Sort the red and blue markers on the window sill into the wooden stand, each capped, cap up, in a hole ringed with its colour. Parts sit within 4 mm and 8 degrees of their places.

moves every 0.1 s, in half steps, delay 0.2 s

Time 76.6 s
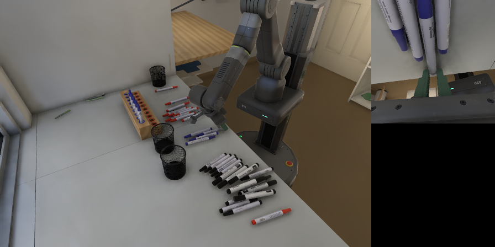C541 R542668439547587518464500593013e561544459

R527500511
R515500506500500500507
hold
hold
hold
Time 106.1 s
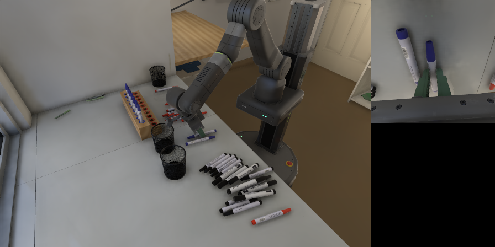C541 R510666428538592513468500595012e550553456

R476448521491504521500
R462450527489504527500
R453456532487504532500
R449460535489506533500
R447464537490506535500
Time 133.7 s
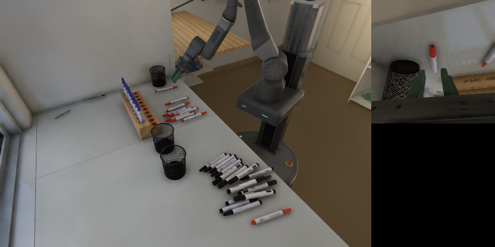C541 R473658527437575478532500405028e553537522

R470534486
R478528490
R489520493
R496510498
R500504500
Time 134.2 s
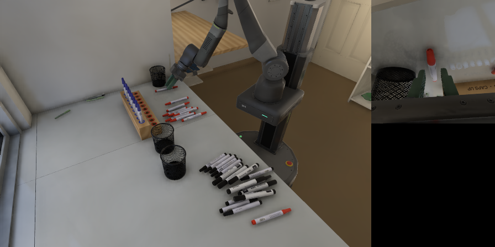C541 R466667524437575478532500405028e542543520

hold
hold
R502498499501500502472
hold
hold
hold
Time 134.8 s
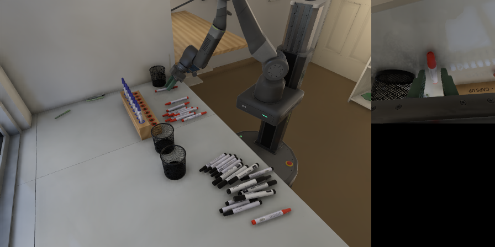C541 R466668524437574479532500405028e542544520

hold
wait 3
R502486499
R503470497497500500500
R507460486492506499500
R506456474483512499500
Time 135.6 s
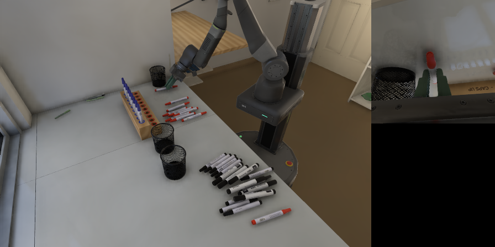C541 R466665523437574478532500405012e544542520

R506460461476516497500
R507470455471518493500
R507476455469520492500
R507478455469520492500
R505480454470518489500
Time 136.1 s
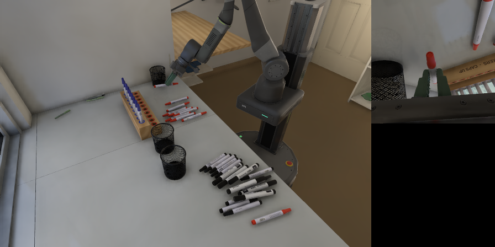C541 R467655513436572472516477404012e551537516

R502480453470518489500
R504480455468518487500
R505482454470518486500
R504482455471516485500
R504482455471516485500
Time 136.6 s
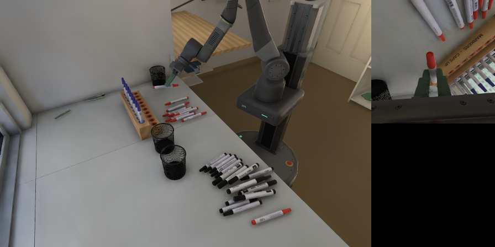C541 R468650501439569462495449414012e554535513

R504482455471518485500
R502484456473518484500
R502484456472516482500
R502484456472516482500
R501484457473516481500
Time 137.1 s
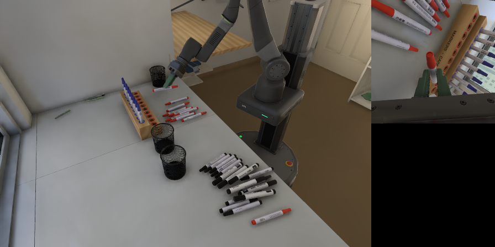C541 R468645487443567453470430436012e556534510

R501484457475516479500
R501484457475518479500
R501484457475518479500
R499484459476516478500
R496484459478516477500
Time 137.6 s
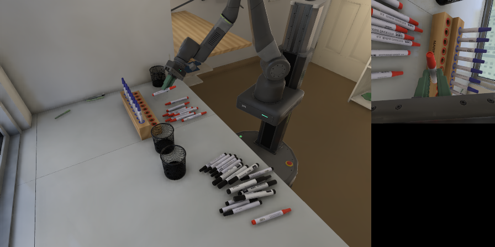C541 R468642477448566446449425458012e557534507

R498486460478516477500
R499488459478516477500
R498488460478516477500
R498488460479516476500
R496486459481516474500
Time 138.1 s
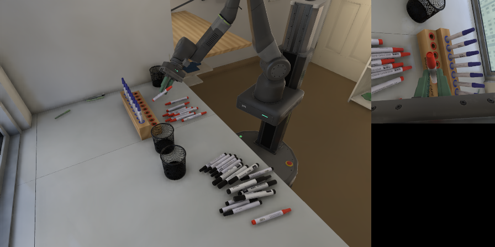C541 R466638464454565439426434486012e556534505

R495488460481516474500
R493490461481516474500
R495490460482516473500
R495492460484516472500
R493492461485516473500
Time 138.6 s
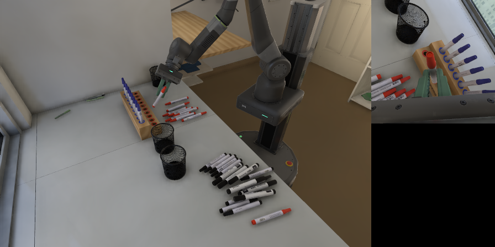C541 R464635453461565435411455508012e553536502

R493494461485516473500
R495496460484516472500
R492498460485518470500
R490500461488516471500
R492502465489514475500
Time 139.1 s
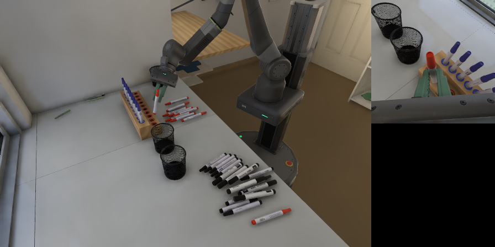C541 R462635442469566432405484528012e549538499

R491506471493514480500
R492510478496510485500
R493514485497504490500
R496512493
R502508499
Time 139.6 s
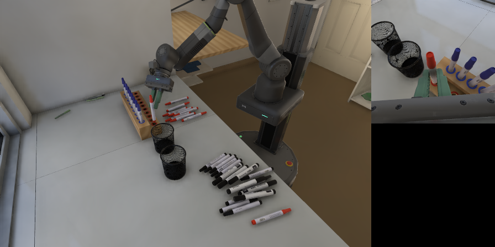C541 R459638435473567431407500536012e543542496

hold
hold
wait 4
R504496502
hold
hold
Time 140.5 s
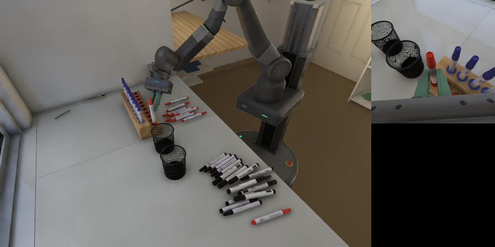C541 R459639435473567431407500536012e543543495

hold
R503500500
R501502502
R500504500
R500506500
R503508500
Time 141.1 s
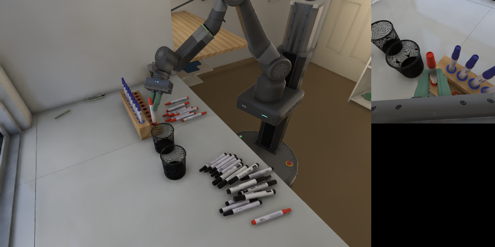C541 R458640436473567431407500536012e542543495

R504510502
R503510500
R503508500500502500500
R503508500
R503510500
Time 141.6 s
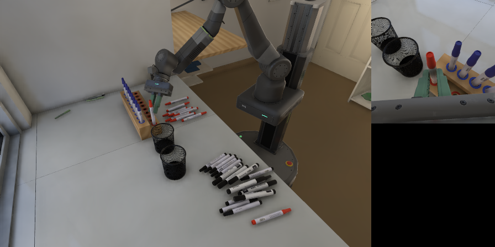C541 R458643436473567431407500537012e541544495

R503510500
R503510500
R503508500
R503508500
R503508500
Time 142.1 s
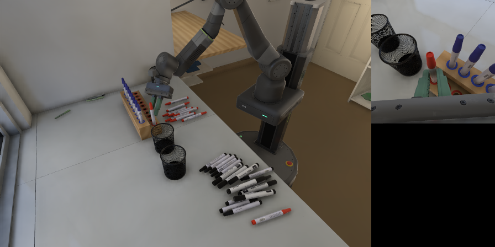C541 R458646436473567431407500537012e539546494

R503508500
R503508500
R503510500
R503510500
R503510500
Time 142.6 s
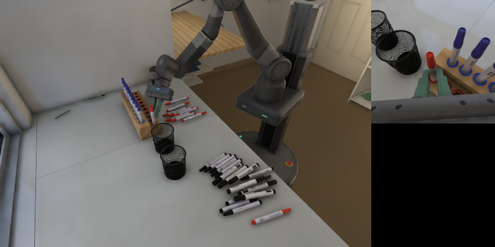C541 R458649436473567431407500537012e537547494

R504506499
hold
hold
R503498500500500500510
R503498500500500500508
hold
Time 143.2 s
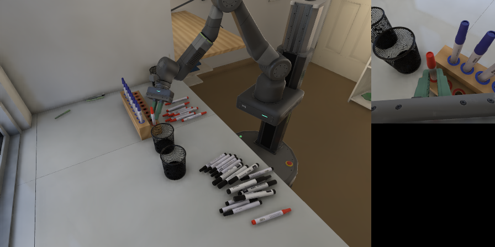C541 R458651436473567431407500537012e537548493

hold
hold
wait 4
R506482510
R510468521
R513466531504508507500
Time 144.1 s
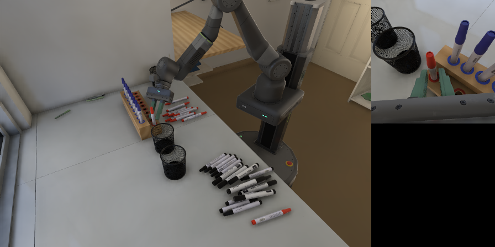C541 R459648437473567431407500537020e538547494

R513474537509520514500
R514482538516524515500
R513490537520526514508
R513494537523528515500
R513496537524526513500
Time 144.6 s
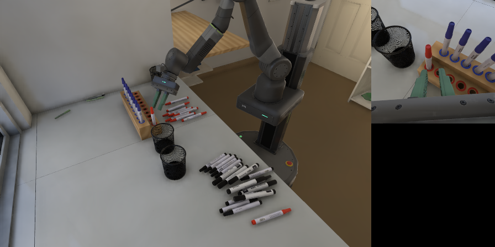C541 R462643446455569444415486551020e550538495

R513498537527524511500
R511500535529524507500
R509502526521518503500
R503498516514512504500
R499496511513508502500
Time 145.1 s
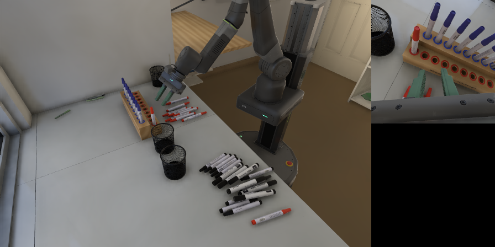C541 R464643455439575473430466562028e559534491

R505500512511508501500e511498482
R509504514512508498500
R510502515514510498500
R508500528523516496500
R510502533528522492500
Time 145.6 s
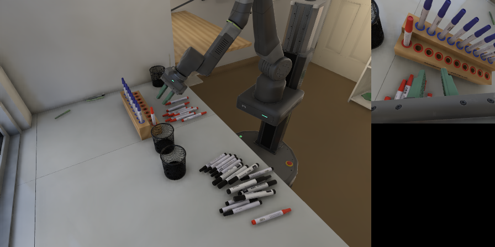C541 R465644459437577487435458564028e562533487

R510504533528524490500
R510506533527524485500
R510506533524524482500
R510504533520524480500
R510506531517524477500
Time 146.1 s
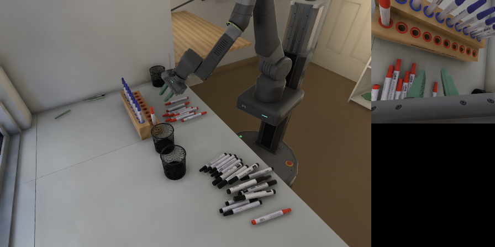C541 R467645469448583520443449565028e561535481

R510506531514524473500
R509506529510524471500
R509506529507524471500
R510508528504522471500
R509508526500520469500
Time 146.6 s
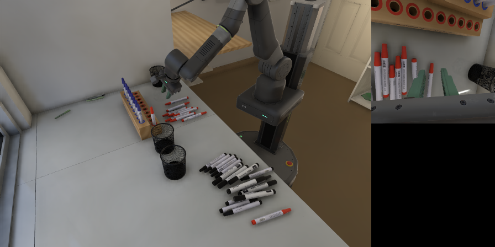C541 R470647477477589538446456572028e553540478

R509508526497520469500
R509508526496520467500
R508508525494518468500
R508510525491516468500
R509512523488514468500
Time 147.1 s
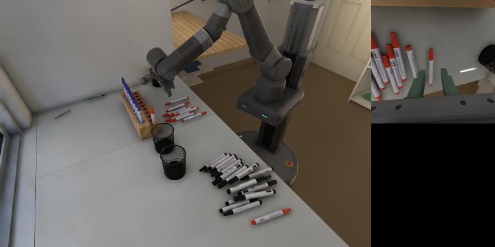C541 R472650484516592535450476584028e541548479

R510514521487512469500
R510514518488510473500
R509512514490508479500
R508512509494506484500
R506512508497504490500
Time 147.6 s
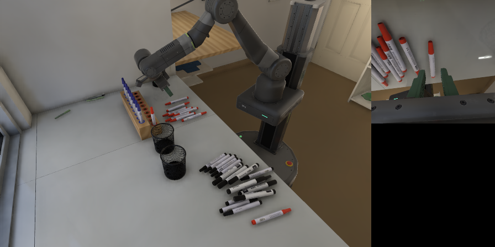C541 R473654489540588523455497589028e530556484

R505510503
R504506502
hold
hold
hold
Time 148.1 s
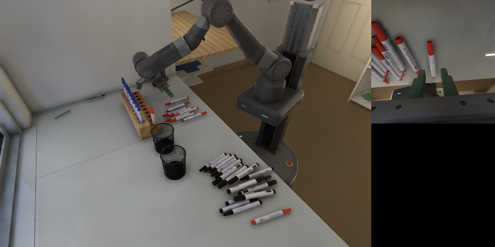C541 R474656490545587521457500590028e528559484

R514514504
R525530508
R529536510
R527536511
R521532509
R511524504
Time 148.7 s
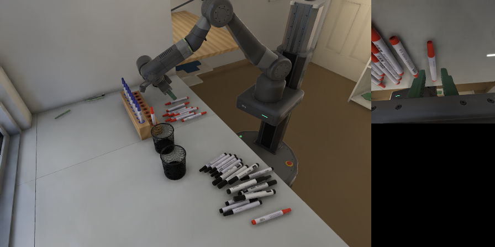C541 R479663492545587521457500590028e528558484

R506514500
R503506500
R503500500
hold
R503498500500500500472
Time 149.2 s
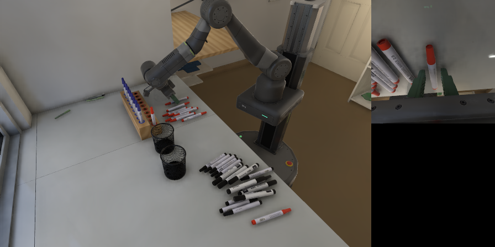C541 R481668493545587521457500590028e527560484

hold
hold
hold
hold
hold
hold
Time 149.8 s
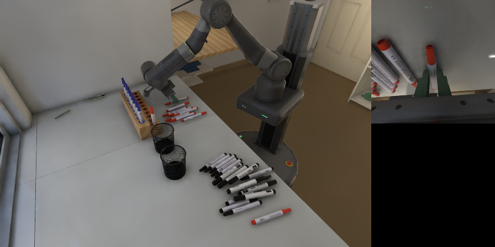C541 R481668493545587521457500590012e527560484

hold
R503480500
R502462499500500503500
R498452491498498513500
R496450483495496522500
R495452475493496529500
R491458471492496533500
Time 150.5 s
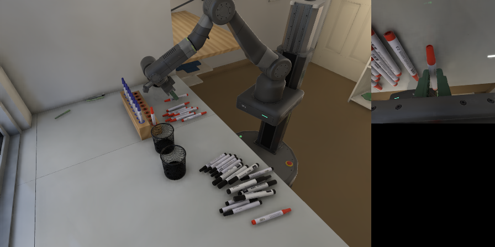C541 R480660491539590521456499590012e534552485

R487462469491494536500
R487466466490494535500
R489468465490494535500
R487470466490494535500
R486472465489494533500
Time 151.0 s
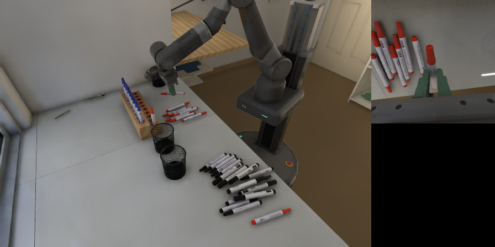C541 R477650483508599514453491588012e550540486

R486474465486496533500
R486476465485496531500
R485476463485494531500
R483478462483494533500
R485478460483494533500
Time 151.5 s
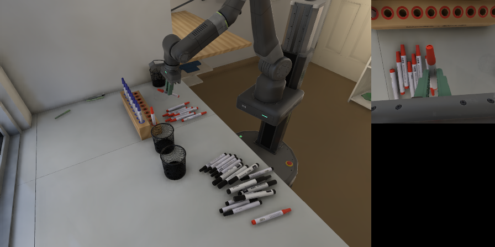C541 R472642472473596500452487587012e562533488

R485480460482494531500
R485482460481494530500
R482482460479494531500
R481484459478494529500
R479488457478494527500
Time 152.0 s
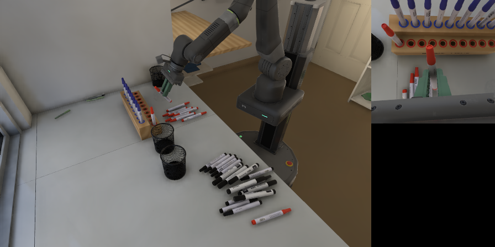C541 R467638462449585484451487586012e567531488

R477490457478494527500
R475494455475494526500
R477496454474494525500
R476500460476494521500
R477506464480494517500
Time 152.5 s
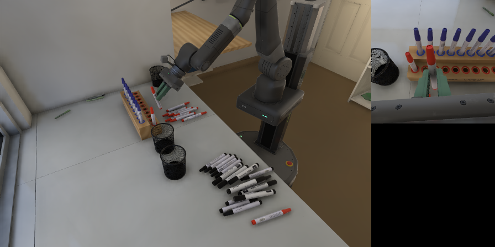C541 R460635448430561462449495586012e563533485

R481514474488496510500
R487516485494498505500
R495512494497498503500
R500508500
hold
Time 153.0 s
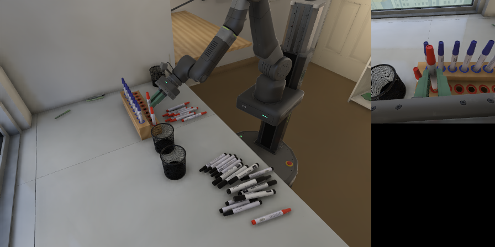C541 R455639442427550453446500584012e555538481

hold
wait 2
R500500500
R500504500
R503508500
R503508500
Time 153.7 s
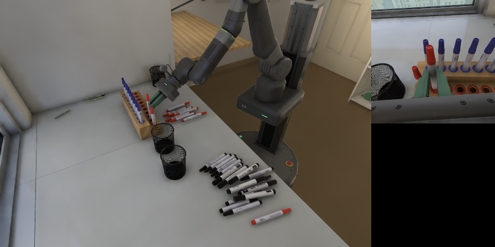C541 R454640442427550453446500584012e554539481

R503508500
R501508502
R501510502
R501510502
R503510500
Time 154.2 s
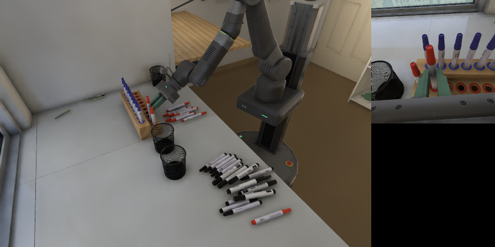C541 R454643442427550453446500584012e552540480

R503508500
R503508500
R503510500
R503510500
R503508500
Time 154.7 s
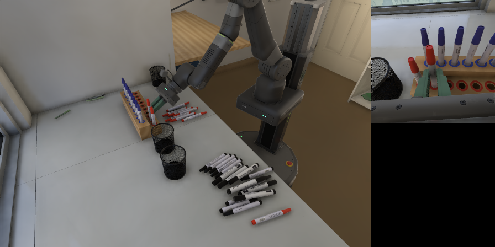C541 R454646442427550453446500584012e550542479

R501508502
R501510502
R503510500
R503508500
R503508500
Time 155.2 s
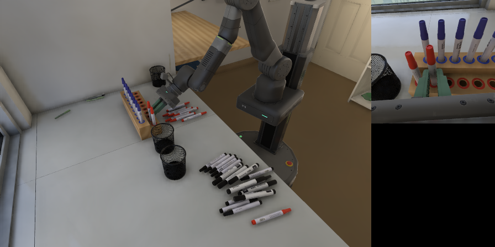C541 R454650442427550453446500584012e548544478

R501506502
hold
hold
R503498500500500500510
R503498500500500500508
hold
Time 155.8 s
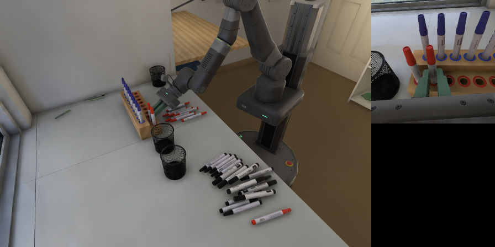C541 R454651442427550453446500584012e547544477

hold
hold
hold
hold
hold
R504496502
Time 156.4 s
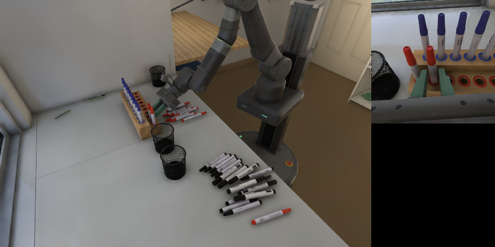C541 R454651442427550453446500584020e547544477

R514486507
R525476511501498502500
R543472495510490502500
R559476474521480503500
R568484456529472504500
R570490446535468504508
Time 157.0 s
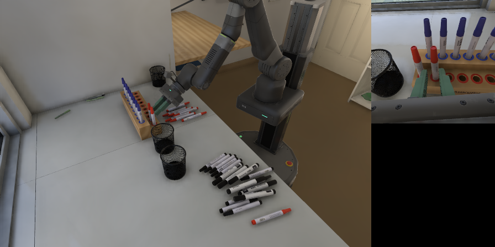C541 R461646442429552452441495581020e555539479

R569494442534464506500
R566496442532464507500
R563498441532464507500
R565498440532462507500
R563500441531462508500
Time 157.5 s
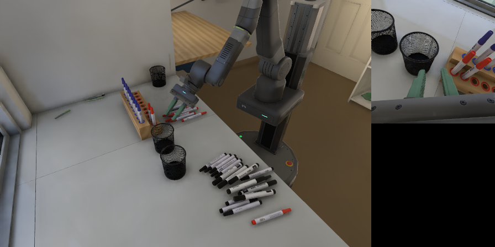C541 R480645426442564450421469552028e567534476

R562500440529462510500
R562500440529462510500
R563500441530462511500
R563502441529462512500
R562504443527460511500
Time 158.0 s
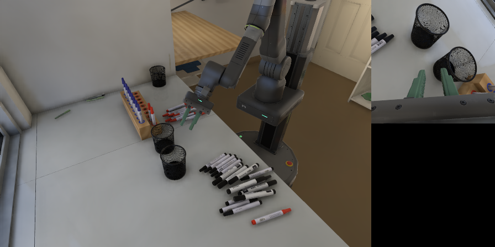C541 R496644410454574452413452509028e575533472

R559504442527460511500
R560502441526460512500
R560502441526462512500
R559502442527462514500
R559504442526460515500
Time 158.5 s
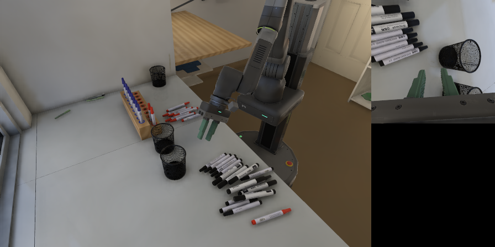C541 R514645391463583458427446459028e581534465

R557504441524460513500
R557504441524462513500
R559504440526462515500
R559504440526460515500
R559506440524460516500
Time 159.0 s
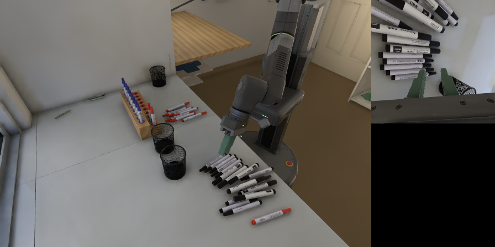C541 R529647376465587465453451426028e587537455

R560506438524462516500
R562506437525462518500
R561508435525462518500
R562508434525462518500
R564510433525462518500
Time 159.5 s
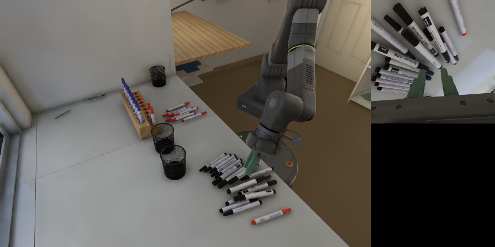C541 R546649358462589474492469405028e595545442

R562512434523464517500
R553514439521468516500
R544516450519474513500
R530518464513482510500
R517516477508490506500
